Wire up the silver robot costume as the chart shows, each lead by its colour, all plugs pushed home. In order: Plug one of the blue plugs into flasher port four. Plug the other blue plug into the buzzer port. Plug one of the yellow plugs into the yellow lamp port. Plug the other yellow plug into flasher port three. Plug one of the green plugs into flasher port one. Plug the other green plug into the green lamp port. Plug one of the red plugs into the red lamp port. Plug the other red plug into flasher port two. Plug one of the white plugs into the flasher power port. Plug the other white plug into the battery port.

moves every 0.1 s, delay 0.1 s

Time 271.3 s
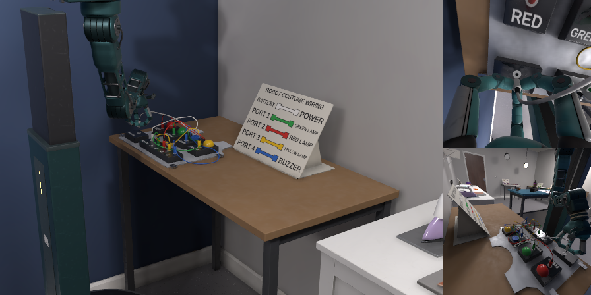C519 R409693868501600500529500404007t500486636i512507636m494503633e405649787

R499507499503500494500i495495496
R499507499503500493500i495495496
R499507499503500495500i495495496
R500506500i495495496m501499498
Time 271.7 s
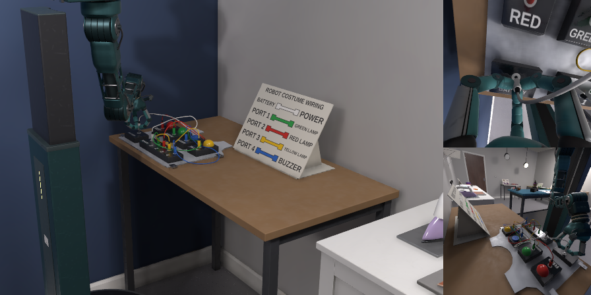C519 R409697867510599504529501404007t500486636i512507636m494503633e402650783

R500505500i495495496m501498498
R500505500i495495496
R500506499i494494495m502498498
R500506499i494494496m502498499
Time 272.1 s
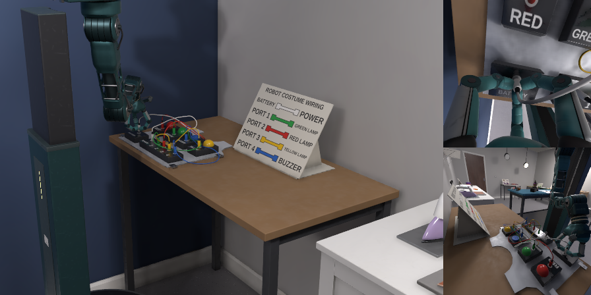C519 R409698868510599505529502404007t500486636i512507636m494503632e402650783

Rt500506496i493494495m502498498
Ri492493494m503497497
R499504499499500500500t500507495i492493494m504497497
Ri492493494
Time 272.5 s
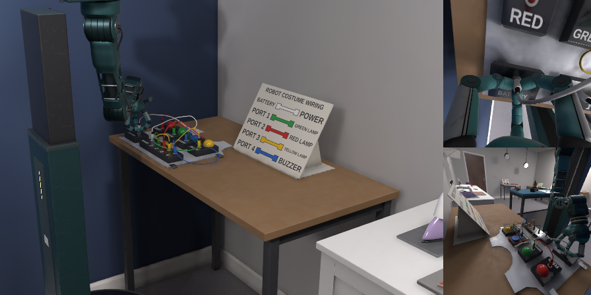C519 R409698868510599505529502404007t500486636i512507636m494503632e402650783

Rt500508494i490492492m505496496
R499505498501500498500t500511492i486490489m509494493
R498506497503500496500i486490488m509494492
R498508497502500496500i486490488m509494493
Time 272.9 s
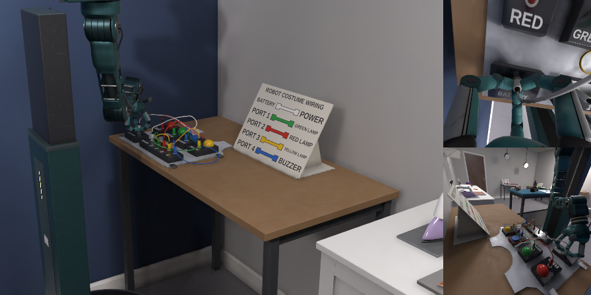C519 R409699868513599507529503404007t500486635i512507636m494503631e402651782

R498510498i485490488m509494493
R498512497499500500500i485490488m509494493
R498513497i485490488m508494495
Rt500512492i485489488m507495497
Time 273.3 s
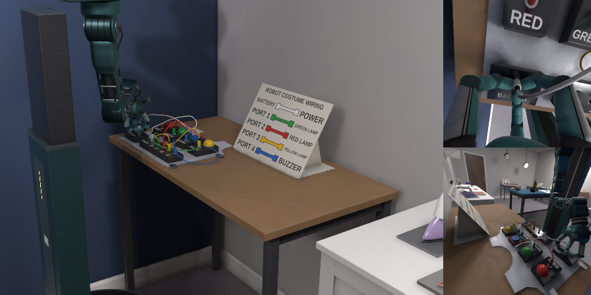C519 R409700868516598510529505404006t500486635i512507636m496503629e401651780

Ri485489487m506496499
Ri485489487m505496500
Rt500512491i485489486
R499510498t500509493i488491490m504497500
R499505499t500503498i495497497m502499500
R500501500t500499500i500500501m500500501
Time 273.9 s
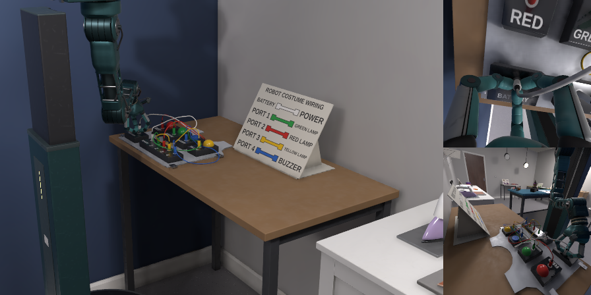C519 R409700868516598510529505404006t500486635i513507636m496502628e401651780

R501500500t500499500i501501500m499501500
Rt500498500i502501500m498501500
Rt500497500i502501500m498501500
Ri502501500m498501500
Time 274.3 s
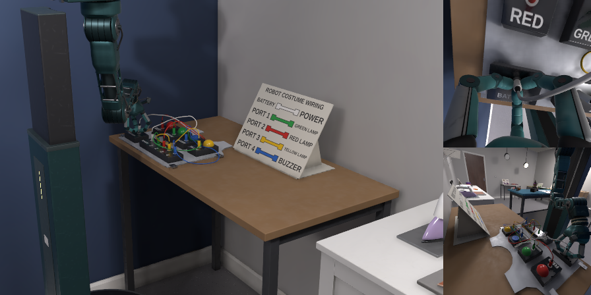C519 R409700867515599508529504404008t500484636i514508636m495503629e401651780

Rt500499500m497502501
Rm494503504
Rt500500501m493504506
hold
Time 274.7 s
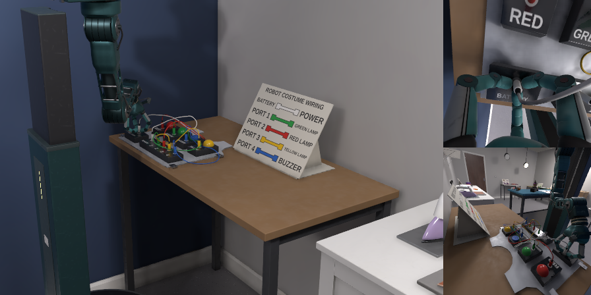C519 R409700867515599508529504404014t500482636i515509636m492505630e401651780

Rm496502504
hold
R500499501500500501500t500501500
R501497501498500504500i499499500
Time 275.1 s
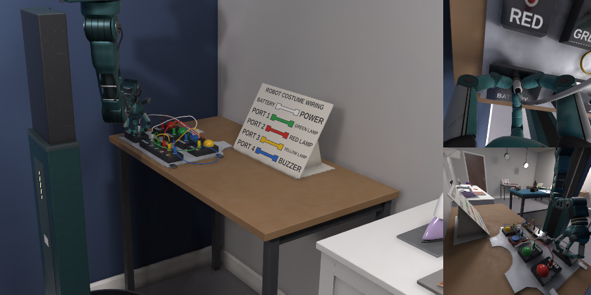C519 R409700867515599508529504404018t500482637i515509636m486508636e401651780

R502494501496500507500t500501500
R503493502494500509500
R503493502494500510500
hold
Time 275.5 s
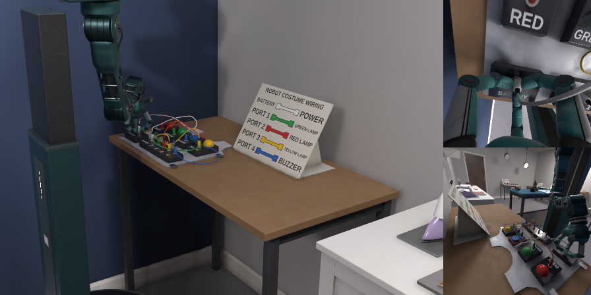C519 R410698868506600503529501404017t500483636i515508636m486508636e403650784

hold
hold
Rt500503500i498499500m502499500
R500500500500500501500t500505500i496498500m504498500
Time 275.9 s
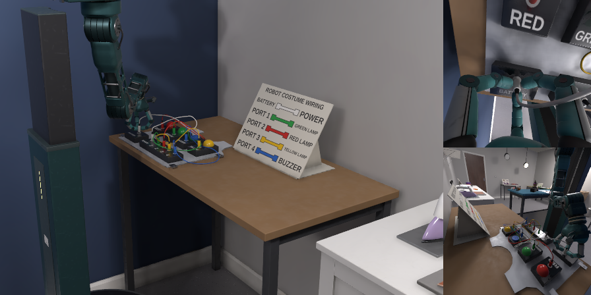C519 R410697868501600500529500404017t500483636i514508636m486508636e405649786

Rt500505500i496498500
Rt500499500i499500500m504498500
Rt500499500m504498501
Rm504498500
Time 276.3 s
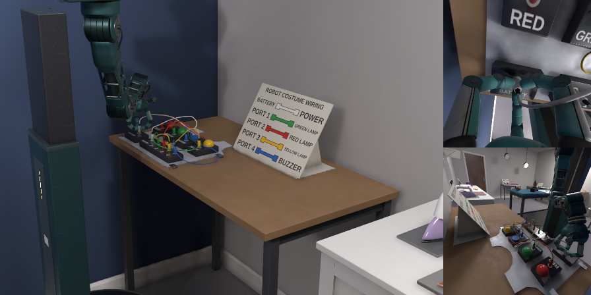C519 R410697868500600500529500404010t500487637i512507637m489506636e405649787

Rt500504498i495497497m504498497
R500500500t500511492i486492489m512493489
Rt500517487i479488481m518489481
Rt500517487i478487479m520488479
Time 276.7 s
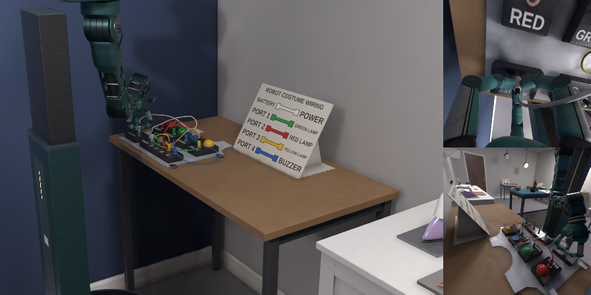C519 R410697868500600500529500404007t500487636i511507636m492505636e405649786

Rt500514490i481489484m517490484
Rt500512492i483490487m515491487
hold
Rt500513491
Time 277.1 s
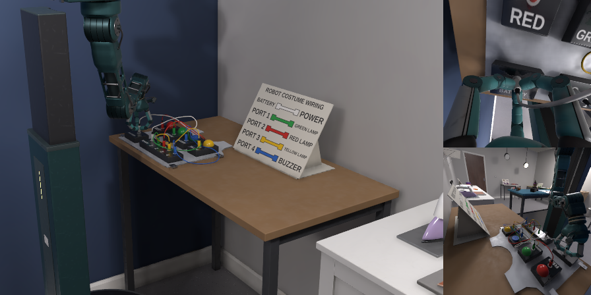C519 R410697868500600500529500404007t500488636i511506636m492505636e405649786

hold
R500500500500500499500
R499501500500500497500
R499502500501500496500
R499505500i482490485m516491485
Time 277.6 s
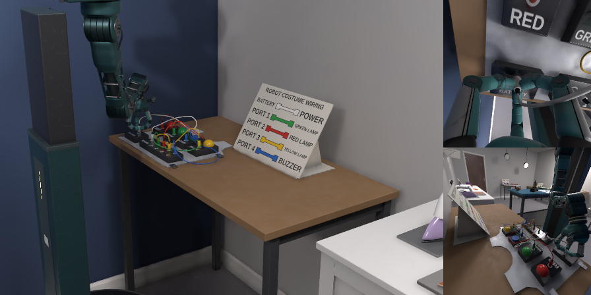C519 R410697868503600501529500404007t500488636i511506636m492505636e404649786

R499507500t500515489i480489483m518490483
R500509500t500516488i479488481m520489481
R500511500499500500500t500517487i478487480m521488480
hold
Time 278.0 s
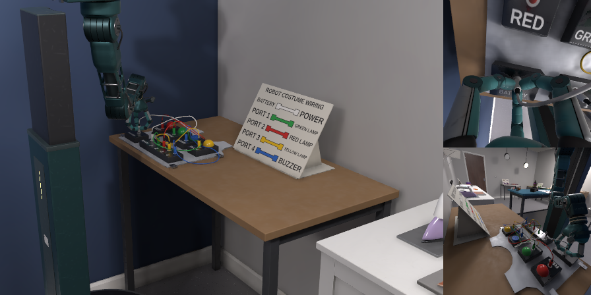C519 R410698868504600502529501404007t500488636i511506636m491505636e404649786

hold
hold
hold
R500503500t500515488i480488482m519489482
